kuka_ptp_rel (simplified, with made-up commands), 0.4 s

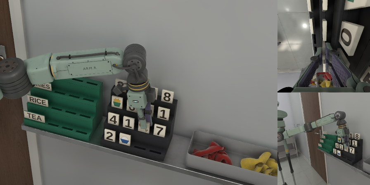R joints -22 102 87 42 -96 -91 16, 949 -1 881, 17 -6 -98, 59 81 5, 6. Torso joints 556. Camera 553 -966 1782, 29 75 -60, 95 -32 6

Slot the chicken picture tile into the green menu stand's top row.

PTP_REL {A1 0.29, A2 0.99, A3 0.39, A4 -0.54, A5 -0.88, A6 -0.52, A7 0.15}
GRIP(0.0)
